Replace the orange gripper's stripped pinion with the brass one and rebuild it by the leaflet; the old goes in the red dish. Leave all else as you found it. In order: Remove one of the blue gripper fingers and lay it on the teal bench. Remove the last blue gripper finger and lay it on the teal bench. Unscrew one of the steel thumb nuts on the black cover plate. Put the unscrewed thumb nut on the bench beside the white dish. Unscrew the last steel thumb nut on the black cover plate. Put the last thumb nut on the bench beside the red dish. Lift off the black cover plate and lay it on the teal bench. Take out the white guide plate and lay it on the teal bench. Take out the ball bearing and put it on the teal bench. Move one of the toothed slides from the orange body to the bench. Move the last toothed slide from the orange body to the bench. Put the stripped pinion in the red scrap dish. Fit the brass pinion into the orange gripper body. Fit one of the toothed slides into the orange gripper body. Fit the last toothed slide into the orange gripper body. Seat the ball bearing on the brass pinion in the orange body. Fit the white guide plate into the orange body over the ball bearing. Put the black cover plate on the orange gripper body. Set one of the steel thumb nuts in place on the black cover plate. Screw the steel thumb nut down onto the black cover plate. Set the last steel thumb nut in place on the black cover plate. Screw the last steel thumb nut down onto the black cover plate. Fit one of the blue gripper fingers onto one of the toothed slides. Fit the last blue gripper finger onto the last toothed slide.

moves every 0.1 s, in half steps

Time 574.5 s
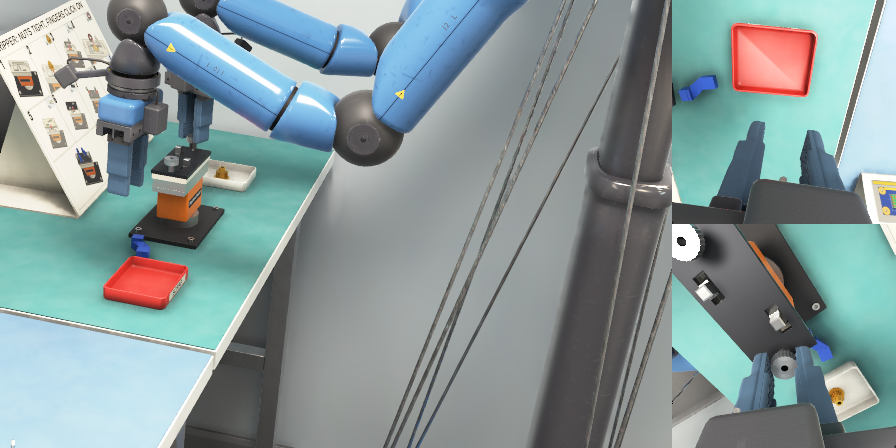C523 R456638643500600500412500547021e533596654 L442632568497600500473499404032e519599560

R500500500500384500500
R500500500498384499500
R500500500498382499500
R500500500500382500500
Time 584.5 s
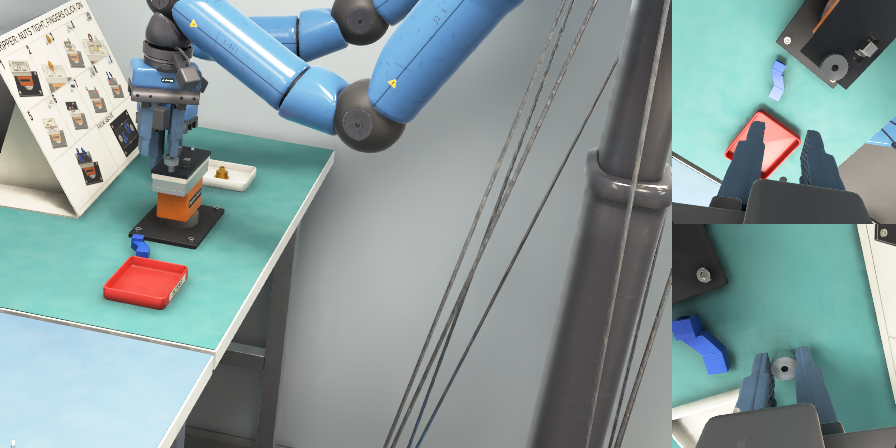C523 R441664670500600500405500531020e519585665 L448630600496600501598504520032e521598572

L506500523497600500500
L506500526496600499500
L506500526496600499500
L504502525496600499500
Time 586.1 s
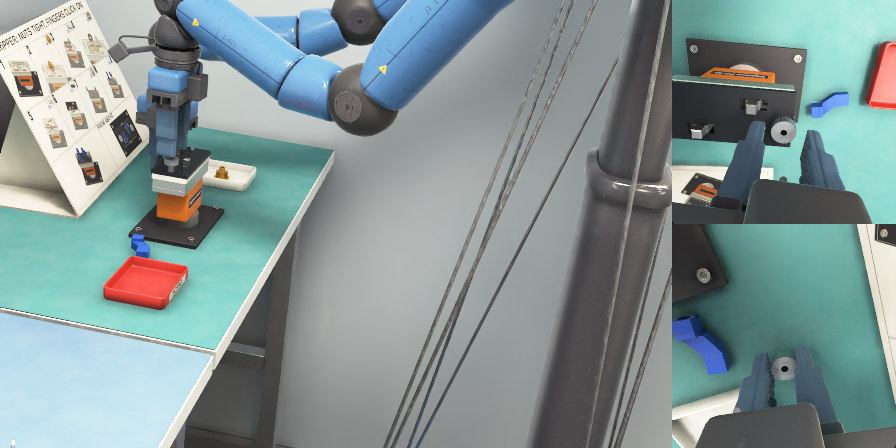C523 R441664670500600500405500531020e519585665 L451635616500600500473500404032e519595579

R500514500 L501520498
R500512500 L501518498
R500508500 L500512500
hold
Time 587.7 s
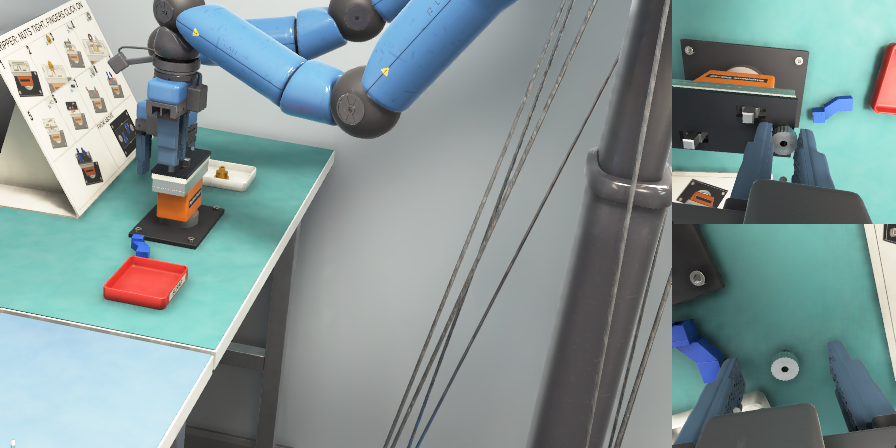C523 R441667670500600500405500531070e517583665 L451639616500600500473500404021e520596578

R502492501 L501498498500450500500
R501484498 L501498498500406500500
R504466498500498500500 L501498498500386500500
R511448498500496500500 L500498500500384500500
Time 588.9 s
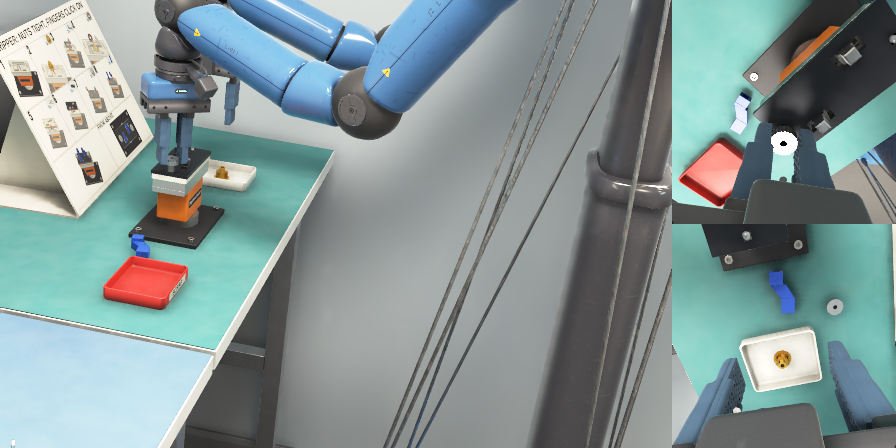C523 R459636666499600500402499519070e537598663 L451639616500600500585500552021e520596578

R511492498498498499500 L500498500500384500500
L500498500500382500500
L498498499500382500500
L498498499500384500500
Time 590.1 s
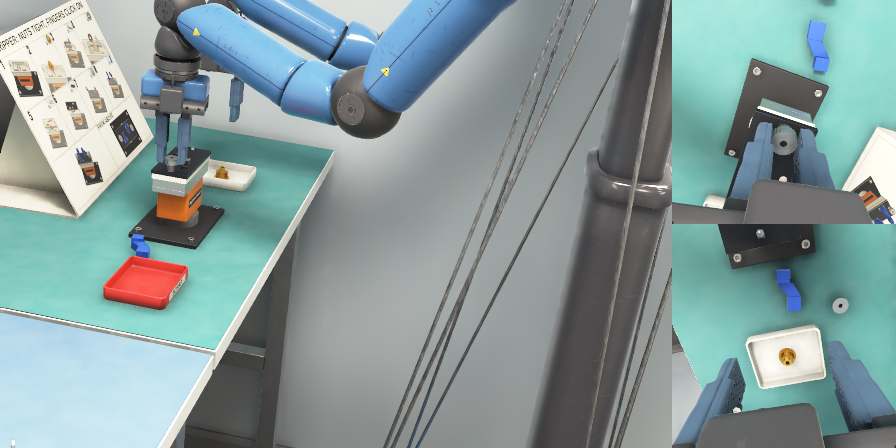C523 R460635666500600499402500518070e537598663 L451639616500600500400500502021e520596578

L500498497500384500500
L500498497500390500500
L501498498500432500500
L501498498500476500500
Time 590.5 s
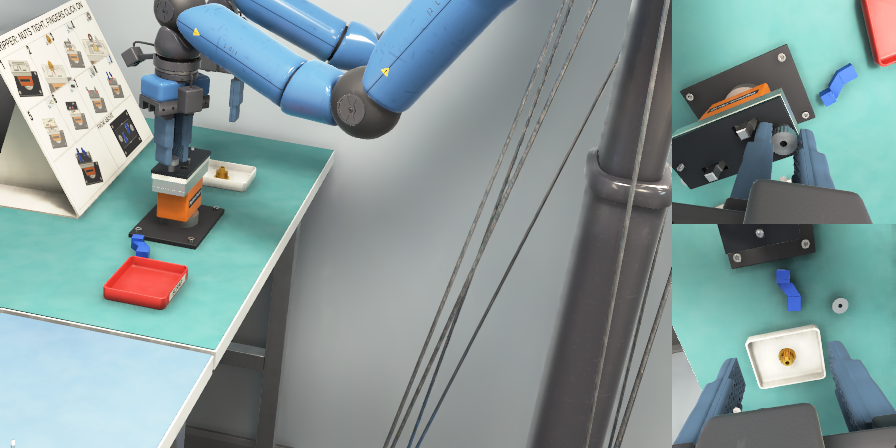C523 R460635666500600499402500518070e537598663 L451638616500600500432500426021e520596578

hold
hold
L501498498500502500510
L501498498500502500507
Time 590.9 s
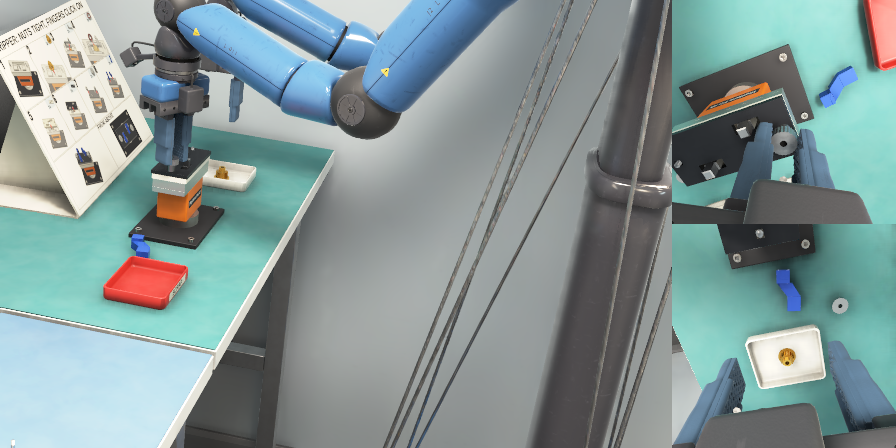C523 R460635666500600499402500518070e537598663 L451638616500600500433500425021e520596578

L501498498500500500500
hold
L500500500500508500500
L500500500500550500500
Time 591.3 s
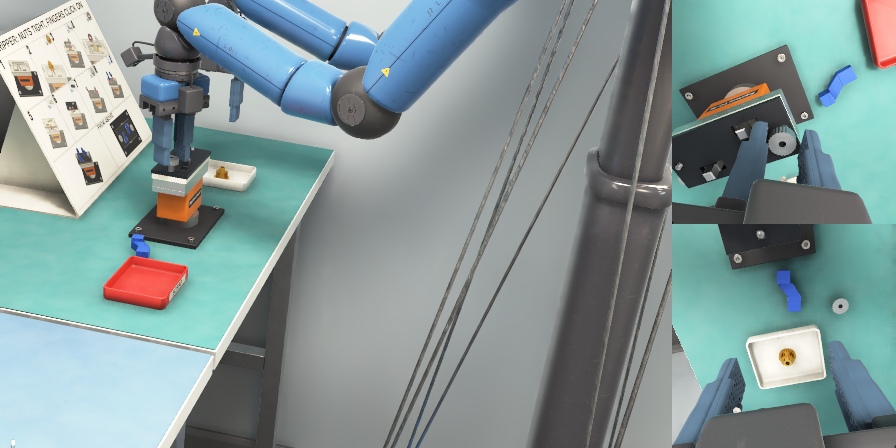C523 R460635666500600499402500518070e537598663 L451638616500600500432500427028e520596578

L500500500500594500500
L500500500500612500500
L502500501500616500500
L502498501500618500500
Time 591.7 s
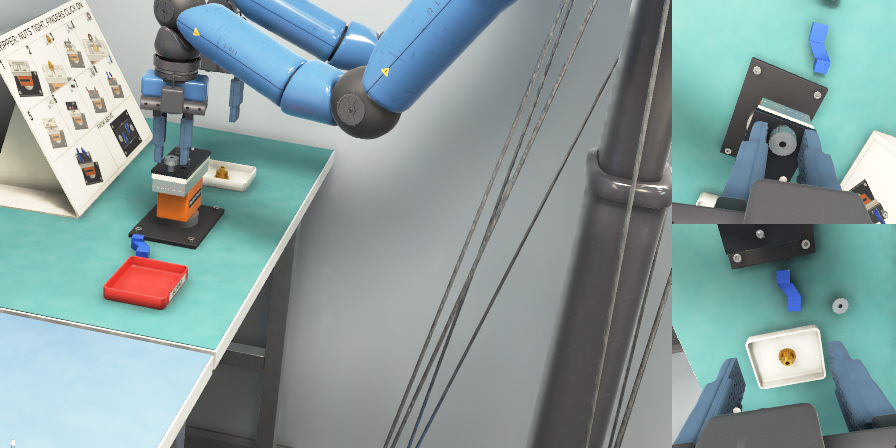C523 R460635666500600499402500518070e537598663 L451638616500600500400500509028e520596578

L501498498500618500500
L500500500500616500500
L500500500500616500500
L500498500500618500500
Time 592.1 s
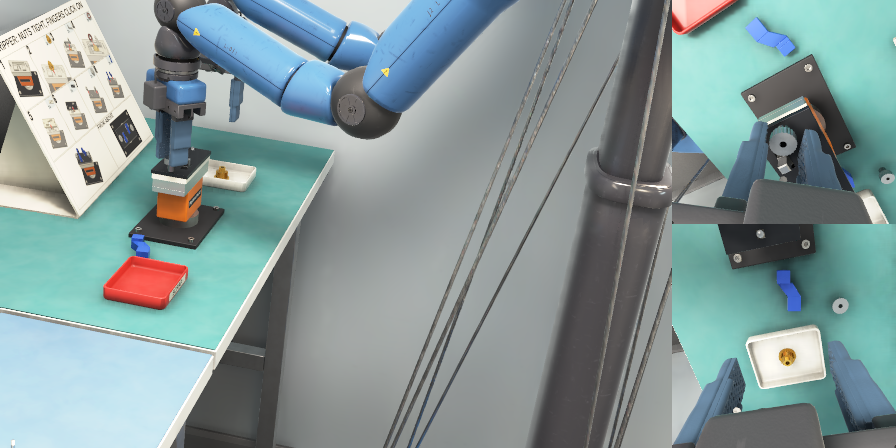C523 R460635666500600499402500518070e537598663 L451638616500600500445500583028e520596578

L500500500500616500500
L500500500500616500500
L500500500500618500500
L500498500500618500500
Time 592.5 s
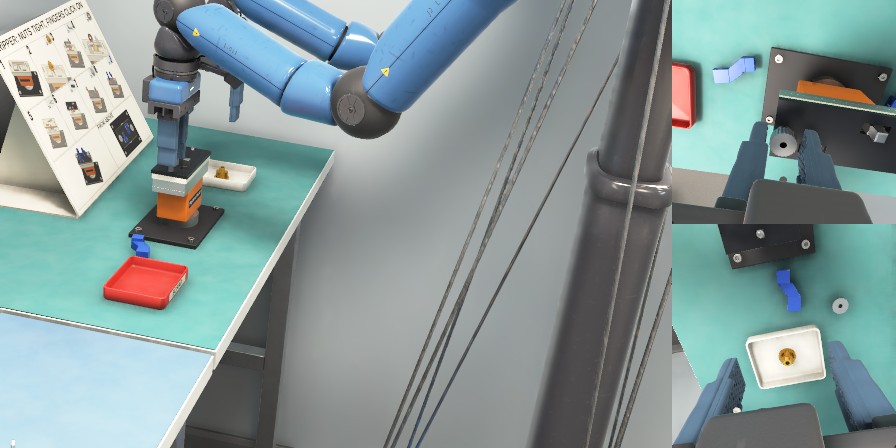C523 R460635666500600499402500518070e537598663 L451639616500600500531500595028e520596578

L503498500500616500500
L502500501500616500500
L500500500500616500500
L500498500500616500500
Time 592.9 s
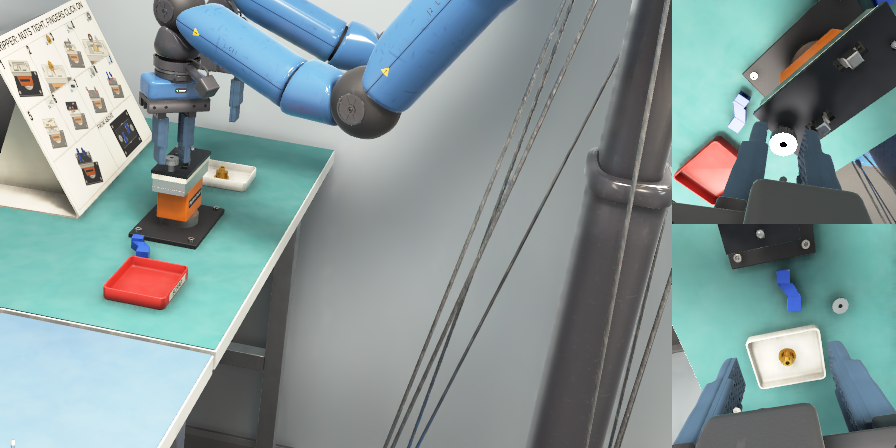C523 R460635666500600499402500518070e537598663 L451638616500600500593500536028e520596578

L500498500499616502500
L500500500499618502500
L501500498500618500500
L501500498500618500500
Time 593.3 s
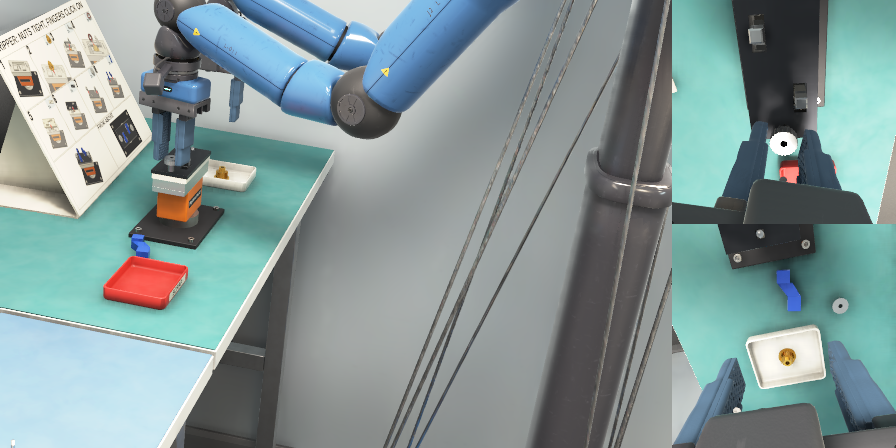C523 R460635666500600499402500518070e537598663 L451638616500600500586500449028e520596578

L500500500500616500500
L500500500500616500500
L500498500500608500500
L502498501500568500500
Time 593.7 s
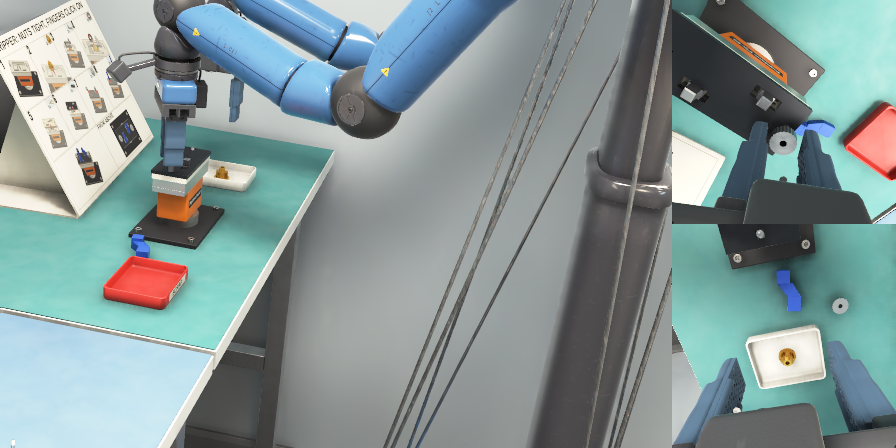C523 R460635666500600499402500518070e537598663 L451638616500600500522500402028e520596578

hold
L500500500
hold
L500500500500500500473
hold
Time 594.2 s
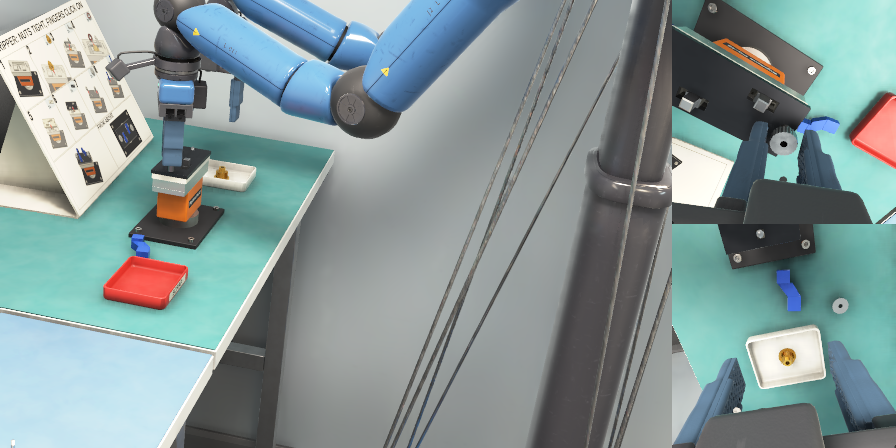C523 R460635666500600499402500518070e537598663 L451638616500600500518500402028e520596579

hold
hold
L500498500500492500500
L500498500500450500500
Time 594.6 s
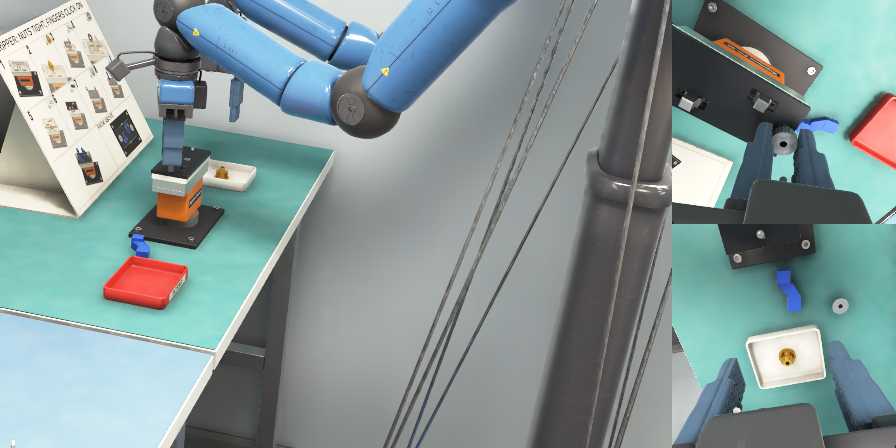C523 R460635666500600499402500518070e537598663 L451639616500600500520500402020e520596579

L500498500500406500500
L500498500500388500500
L500498500500384500500
L500498500500382500500
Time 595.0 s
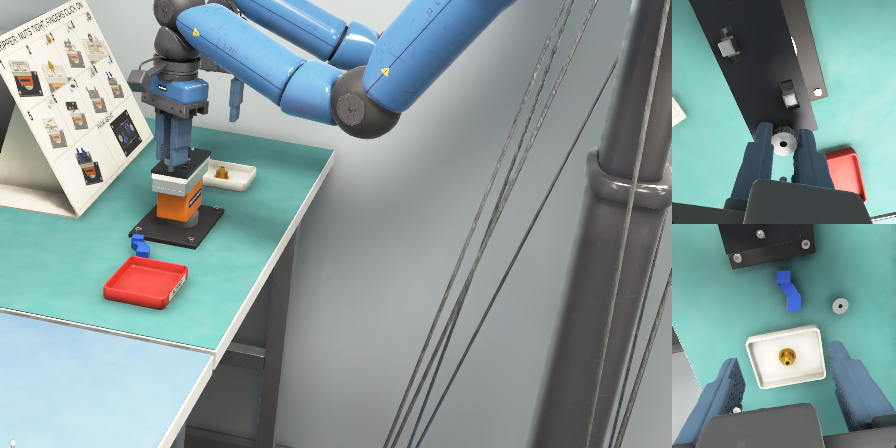C523 R460635666500600499402500518070e537598663 L451639616500600500584500446020e520596578

L500498500500382500500
L500498500500384500500
L500498500500384500500
L500498500500382500500
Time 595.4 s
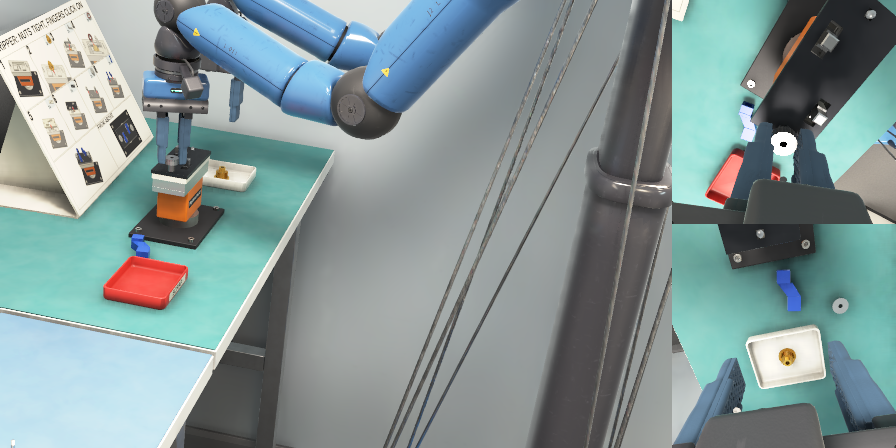C523 R460635666500600499402500518070e537598663 L451638616500600500595500531020e520596578

L500498500500382500500
L500498500500384500500
L500498500500384500500
L500498500500382500500
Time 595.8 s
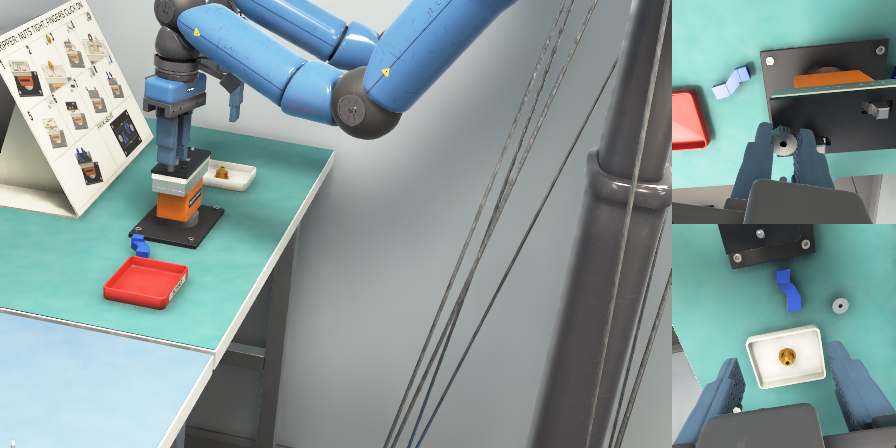C523 R460635666500600499402500518070e537598663 L451638616500600500535500594020e520596578

L500498500500382500500
L500498500498384499500
L500498500500384500500
L500498500500382500500
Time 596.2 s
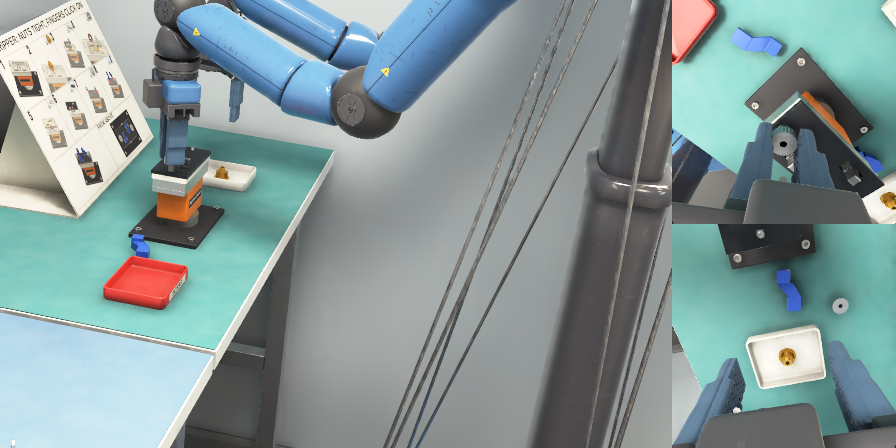C523 R460635666500600499402500518070e537598663 L451638616500600500458500591020e520596578

L500498500500382500500
L500498500500384500500
L500498500500384500500
L500498500500382500500
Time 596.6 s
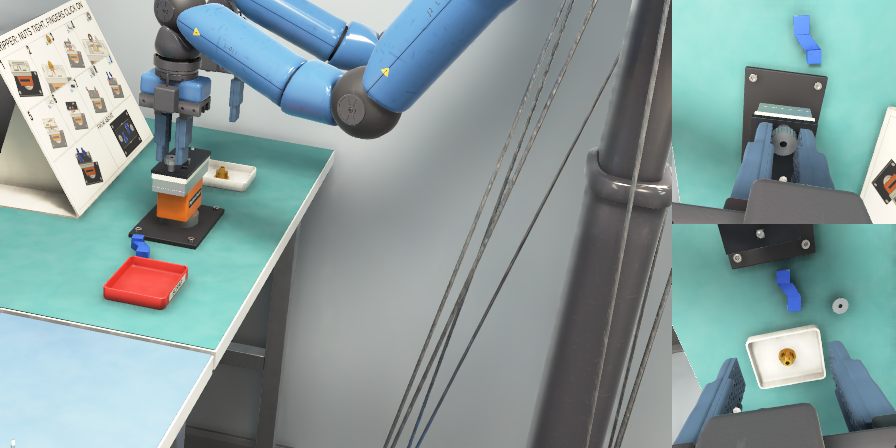C523 R460635666500600499402500518070e537598663 L451638616500600500401500513020e520596578

L500498500500382500500
L500498500500384500500
L500498500500392500500
L500498500500432500500
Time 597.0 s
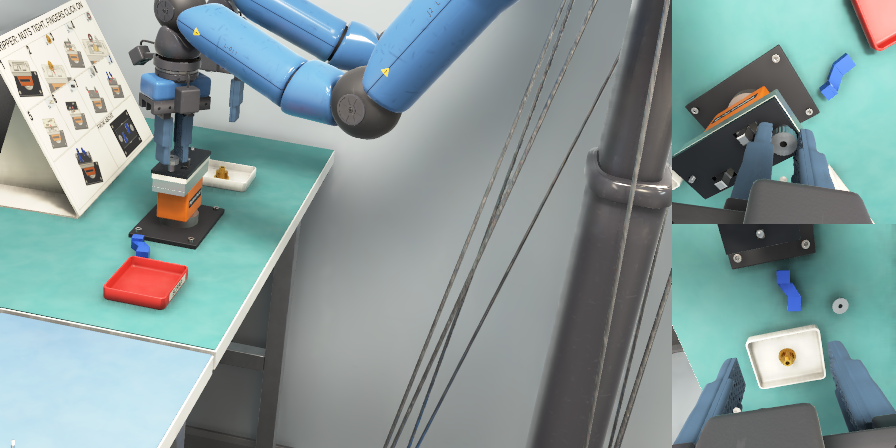C523 R460635666500600499402500518070e537598663 L451638616500600500426500432020e520596578

hold
hold
L500498500500500500500
L500498500500500500510
L500498500500500500507
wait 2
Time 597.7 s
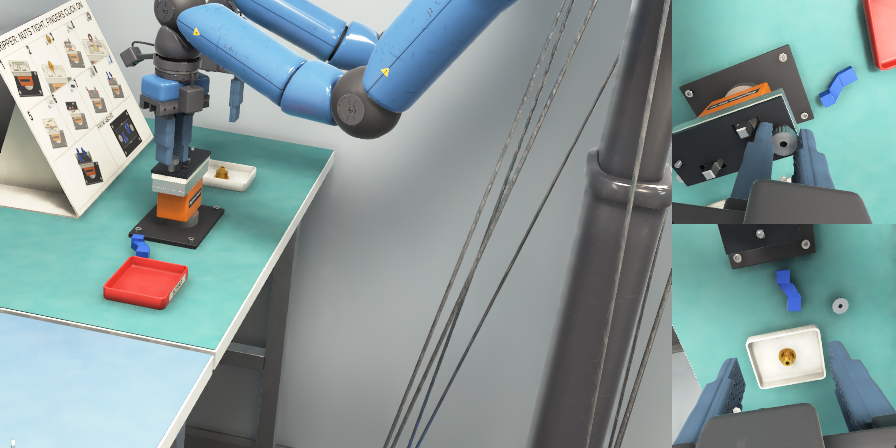C523 R460635666500600499402500518070e537598663 L451638616500600500433500425020e520596578

hold
hold
L501500498500508500500
L501500498500550500500
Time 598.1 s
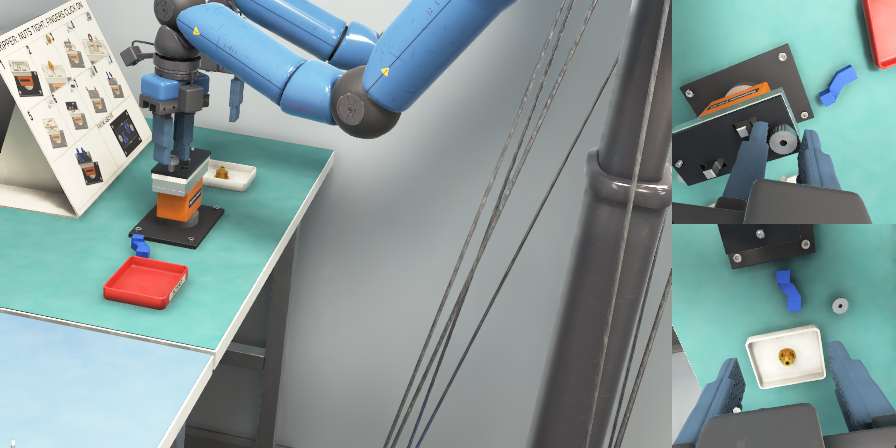C523 R460635666500600499402500518070e537598663 L451638616500600500432500427027e520596578

L503500500500594500500
L502500501500612500500
L500500500500616500500
L500500500500618500500
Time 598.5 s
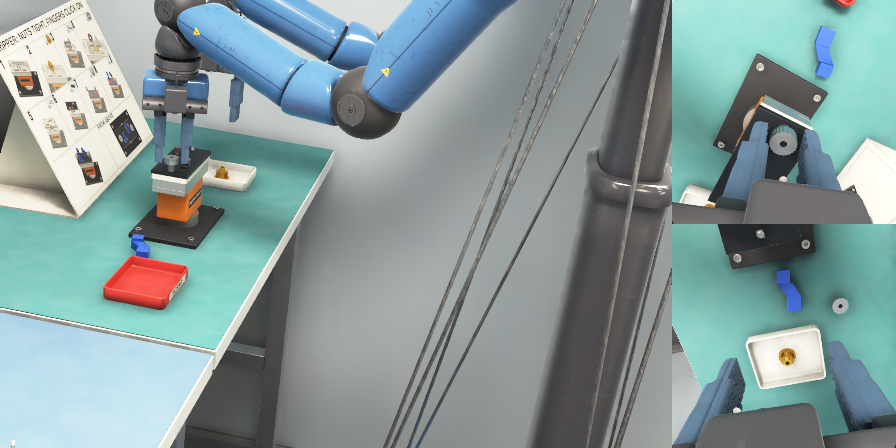C523 R460635666500600499402500518070e537598663 L451638616500600500400500497027e520596578

L500500500500618500500
L500498500500616500500
L500498500500616500500
L501500498500616500500
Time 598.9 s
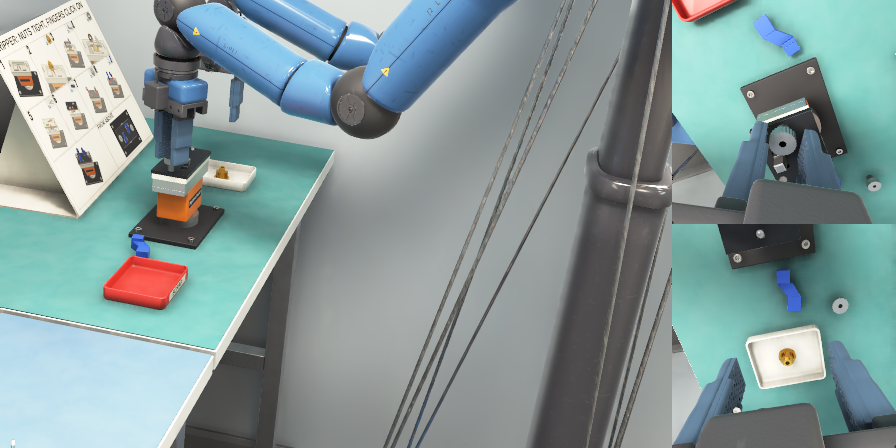C523 R460635666500600499402500518070e537598663 L451638616500600500435500576027e520596578

L501500498500618500500
L500498500500618500500
L500498500500616500500
L500500500500616500500
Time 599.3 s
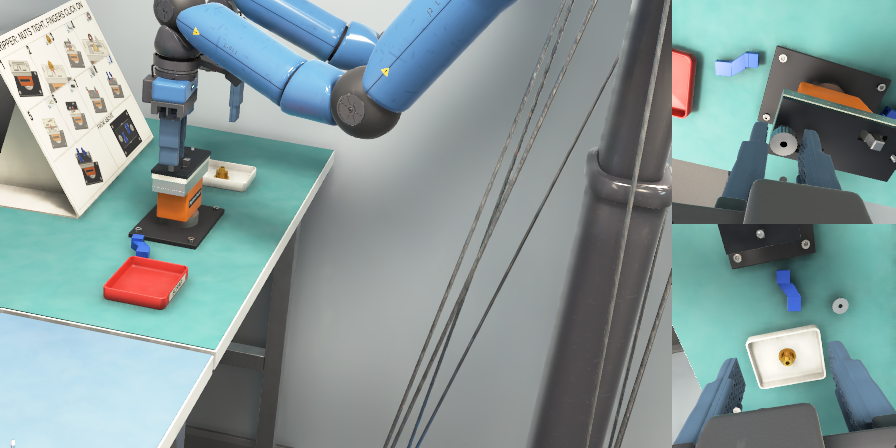C523 R460635666500600499402500518070e537598663 L451638616500600500519500598027e520596578

L500500500500618500500
L500500500500616500500
L502500501500616500500
L502498501499616502500
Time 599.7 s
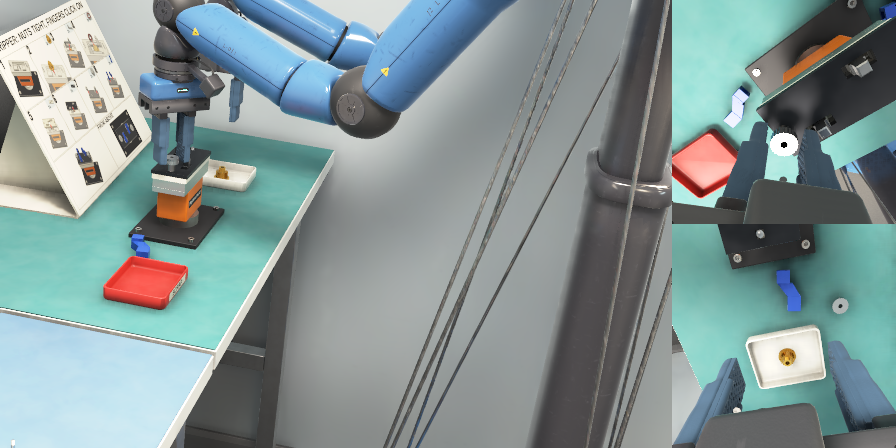C523 R460635666500600499402500518070e537598663 L451638616500600500589500546027e520596578

L500498500499618502500
L501500498500618500500
L501500498500616500500
L500500500500616500500
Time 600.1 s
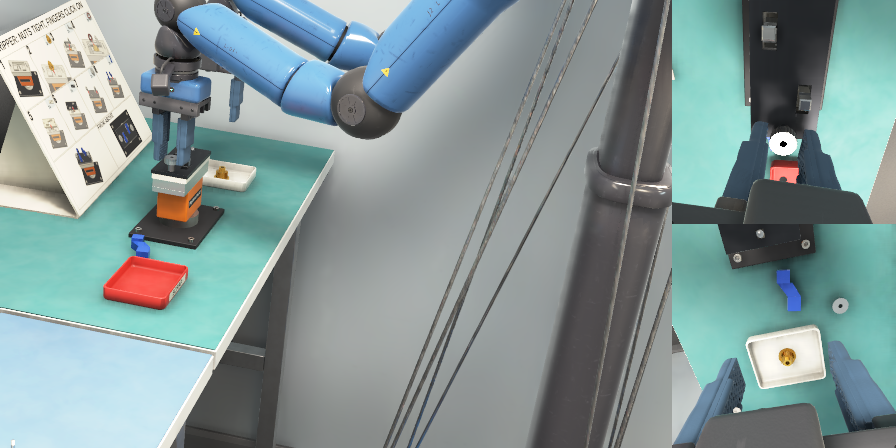C523 R460635666500600499402500518070e537598663 L451638616500600500591500459027e520596578

L500500500500608500500
L500498500500568500500
hold
hold
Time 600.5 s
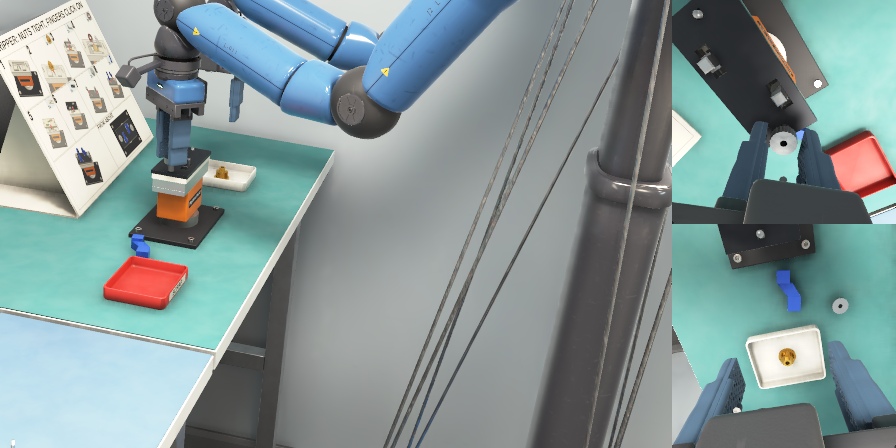C523 R460635666500600499402500518070e537598663 L451638616500600500559500419027e520596578

L500500500500500500500
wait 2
L502498501500500500473
hold
L501500498
hold
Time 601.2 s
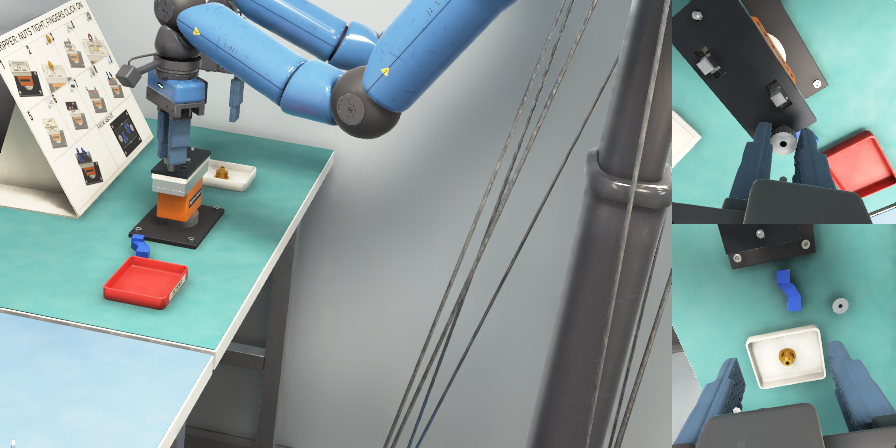C523 R460635666500600499402500518070e537598663 L451638616500600500558500419022e520596578

L500500500
hold
L500500500500490500500
L500500500500450500500
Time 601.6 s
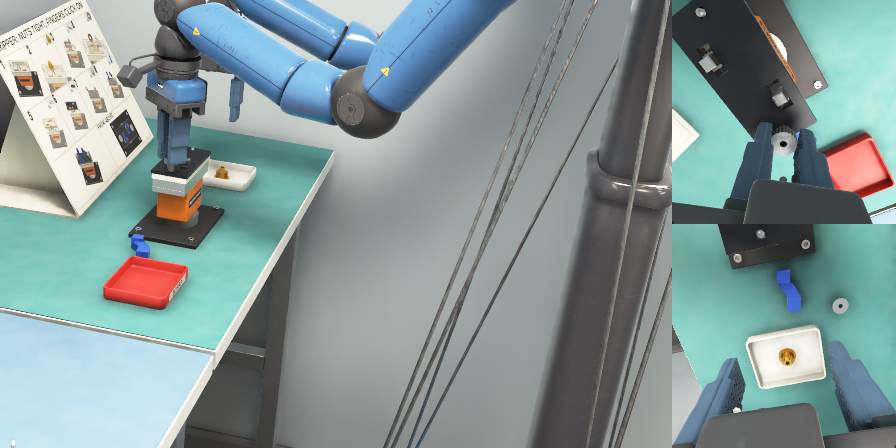C523 R460635666500600499402500518070e537598663 L451638616500600500565500424021e520596579

L500500500500406500500
L500500500500388500500
L500500500500384500500
L500500500500382500500
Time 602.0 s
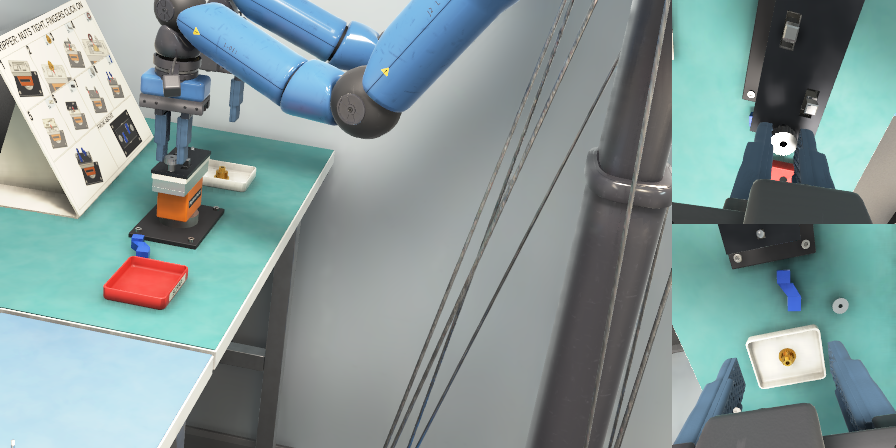C523 R460635666500600499402500518070e537598663 L451638616500600500600500499021e520596578

L500500500500382500500
L500500500500384500500
L500500500500384500500
L500500500500382500500
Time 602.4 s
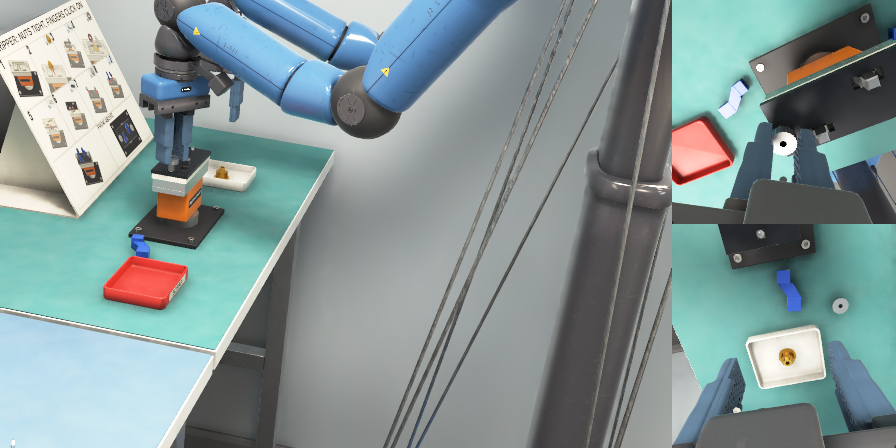C523 R460635666500600499402500518070e537598663 L451638616500600500563500577021e520596578

L500500500500382500500
L500500500500384500500
L500500500500384500500
L500500500500384500500
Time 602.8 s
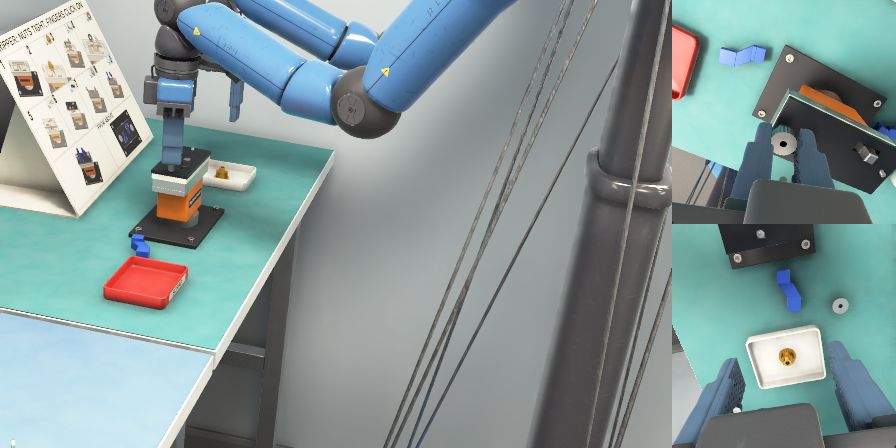C523 R460635666500600499402500518070e537598663 L451638616500600500490500600021e520596578

L500500500500382500500
L500500500500382500500
L500500500500384500500
L500500500500384500500
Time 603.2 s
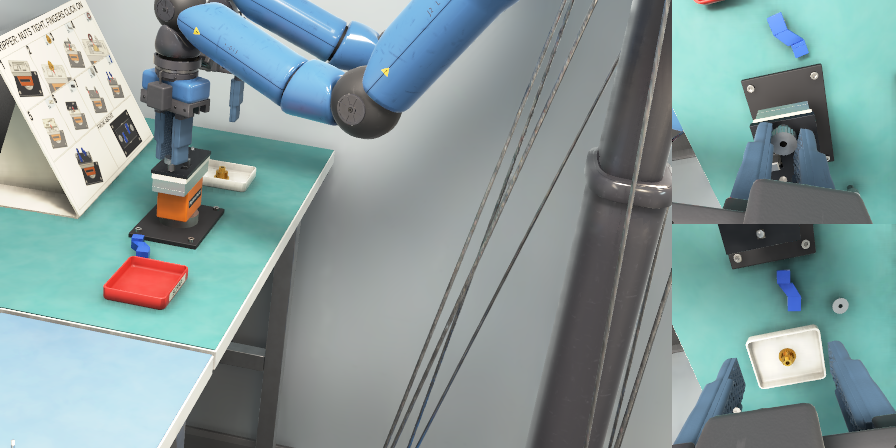C523 R460635666500600499402500518070e537598663 L451638616500600500411500545021e520596578

L500500500500382500500
L500500500500382500500
L500500500500384500500
L500500500500384500500
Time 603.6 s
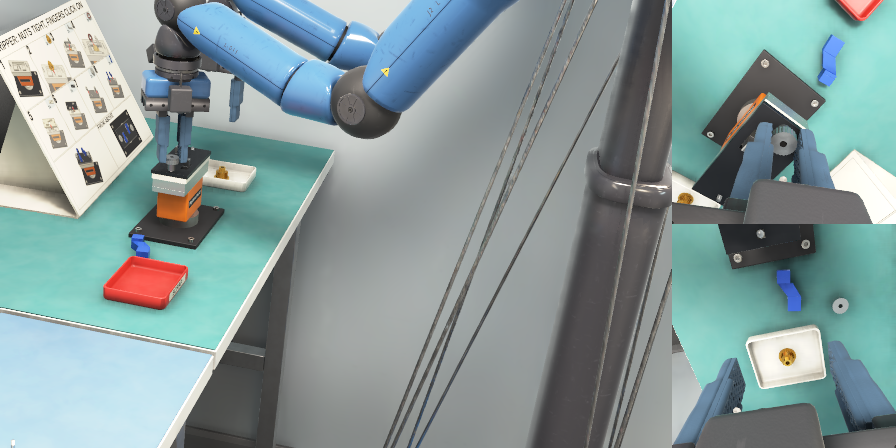C523 R461635666500600499402500518070e537598663 L451638616500600500405500469021e520596579

L500500500500390500500
L500500500500432500500
L500500500500478500500
hold
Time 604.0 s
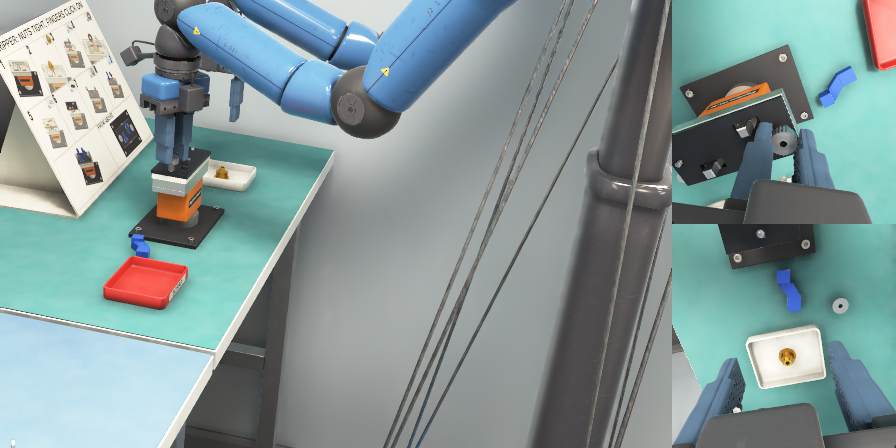C523 R460635666500600499402500518070e537598663 L451638616500600500433500425021e520596579

hold
L500500500500500500510
L500500500500500500507
hold
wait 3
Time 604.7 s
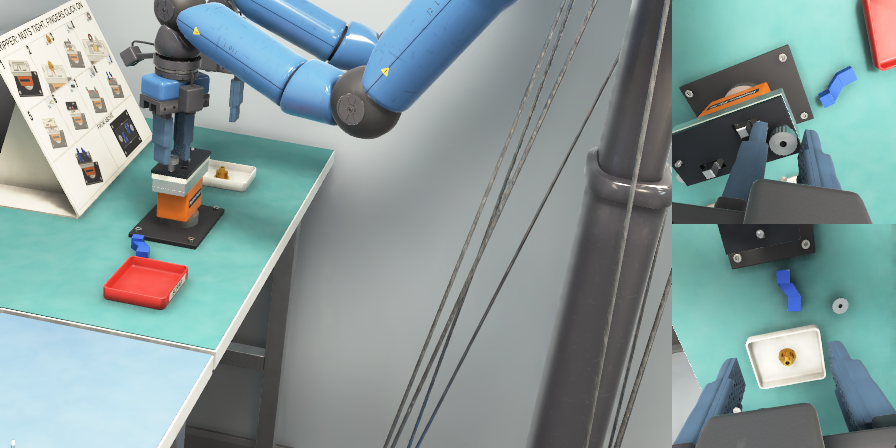C523 R460635666500600499402500518070e537598663 L451638616500600500434500425028e520596579

L500500500500526500500
L500500500500574500500
L500498500500606500500
L500498500500616500500
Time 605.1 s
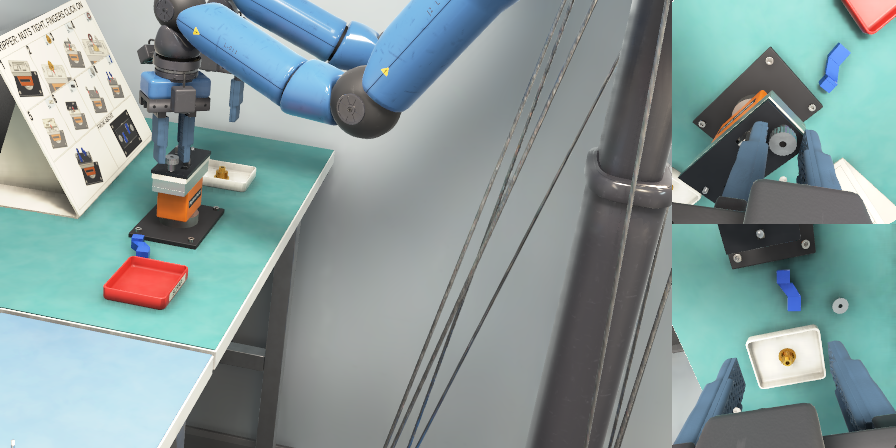C523 R460635666500600499402500518070e537598663 L451638616500600500406500465028e520596579

L500500500500616500500
L501500498500616500500
L503500500500618500500
L502498501500618500500
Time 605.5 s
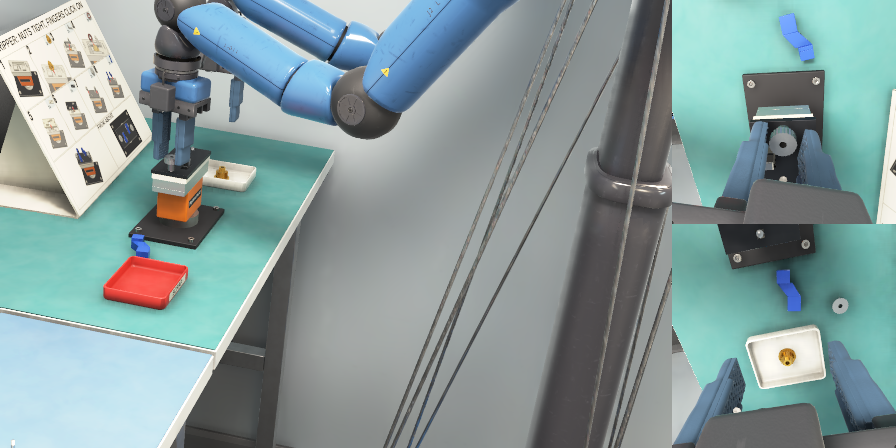C523 R460635666500600499402500518070e537598663 L451638616500600500414500551028e520596578

L500498500500616500500
L500500500500616500500
L500500500498618499500
L500500500498618499500
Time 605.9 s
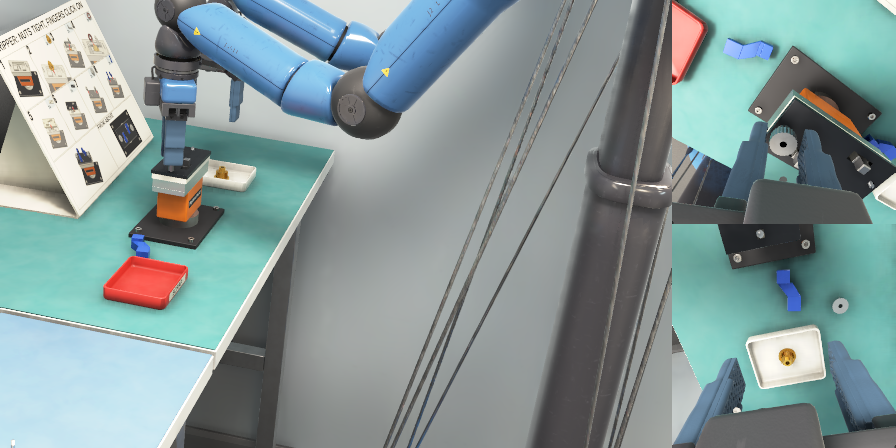C523 R460635666500600499402500518070e537598663 L451638616500600500475500597028e520596579

L500498500500616500500
L501500498500616500500
L501500498500616500500
L500500500500616500500
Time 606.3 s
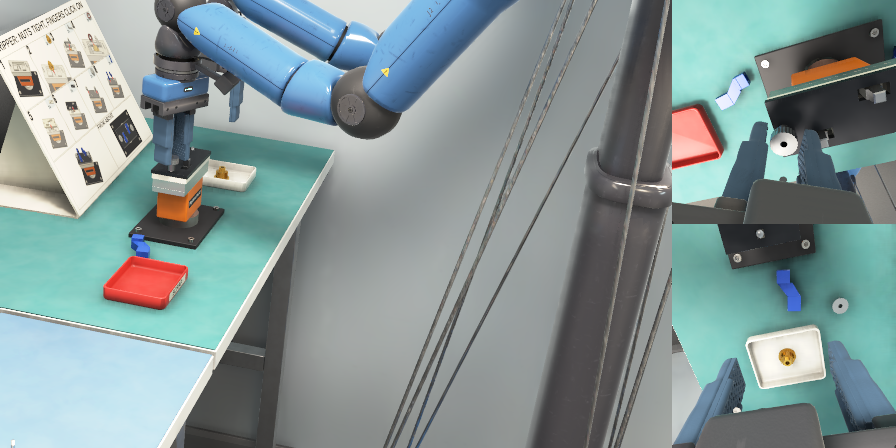C523 R460635666500600499402500518070e537598663 L451638616500600500568500573028e520596578

L500498500500618500500
L500498500500618500500
L500500500500616500500
L500500500500616500500
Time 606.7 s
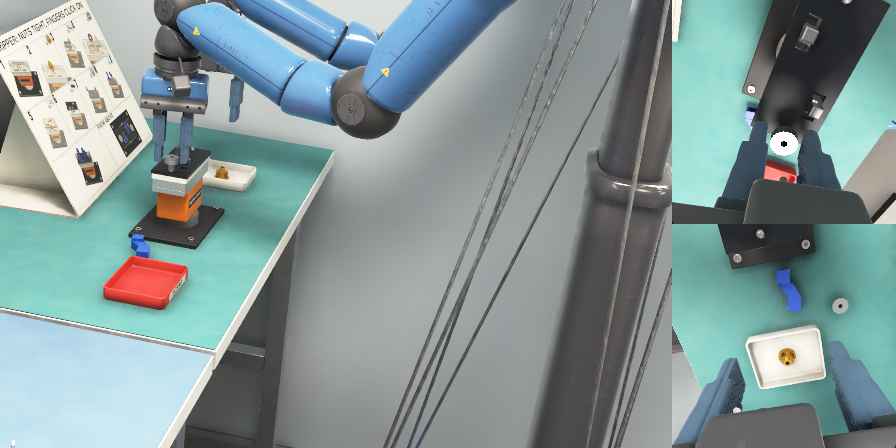C523 R460635666500600499402500518070e537598663 L451638616500600500600500492028e520596578

L502498501500616500500
L502498501500618500500
L500500500500592500500
L500500500500542500500
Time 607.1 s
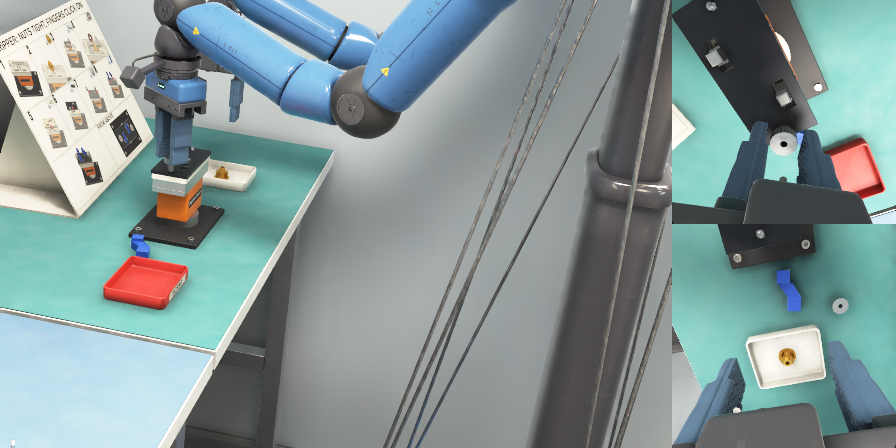C523 R460635666500600499402500518070e537598663 L451638616500600500562500422028e520596579

hold
hold
L501500498500500500472
hold
hold
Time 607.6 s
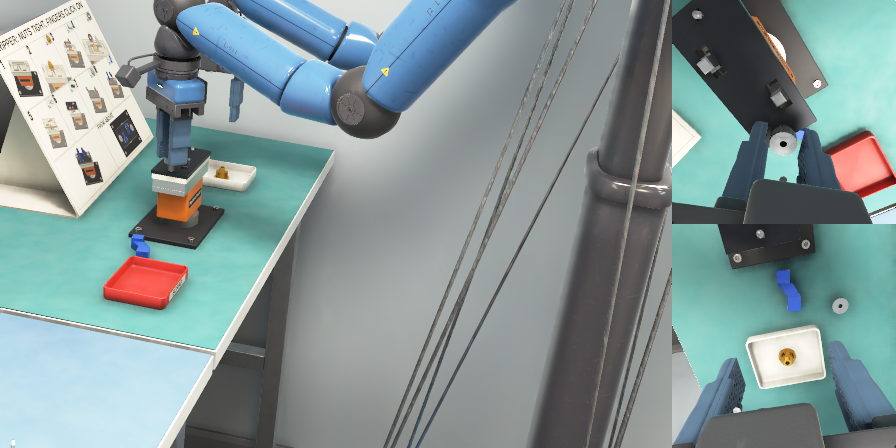C523 R460635666500600499402500518070e537598663 L451638616500600500558500419028e520596578

hold
hold
hold
L500498500500492500500
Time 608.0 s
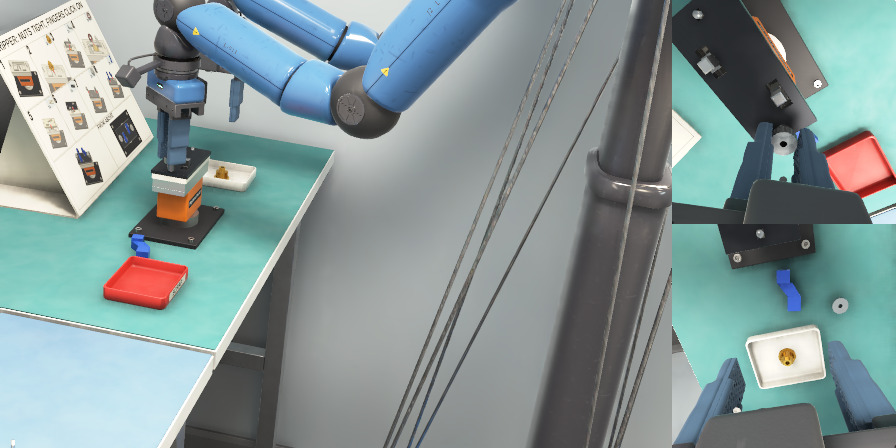C523 R460635666500600499402500518070e537598663 L451638616500600500559500419021e520596578

L500498500500450500500
L500498500500406500500
L500498500500388500500
L500498500500384500500
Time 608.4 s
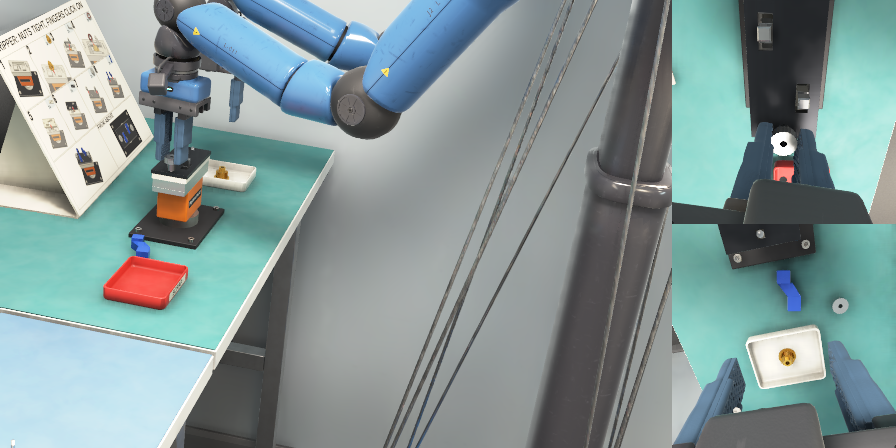C523 R460635666500600499402500518070e537598663 L451638616500600500594500466021e520596578

L500498500500382500500
L500498500500382500500
L500498500500384500500
L500498500500384500500
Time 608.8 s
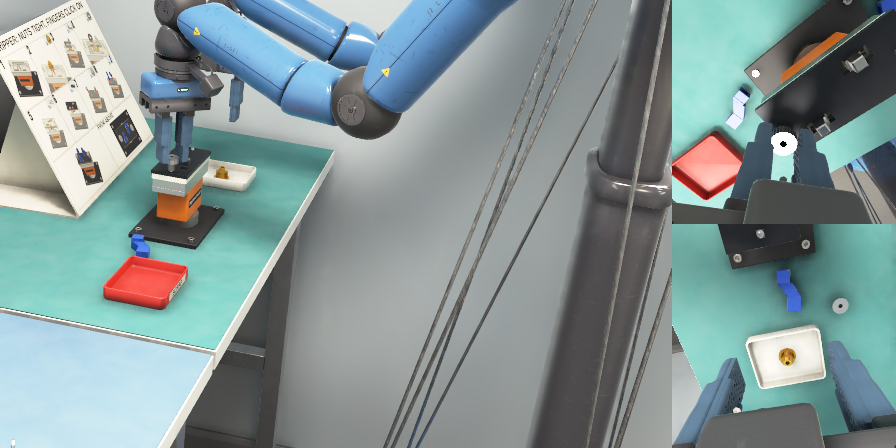C523 R460635666500600499402500518070e537598663 L451638616500600500585500552021e520596578

L500498500500382500500
L500498500500382500500
L500498500500384500500
L500498500500384500500
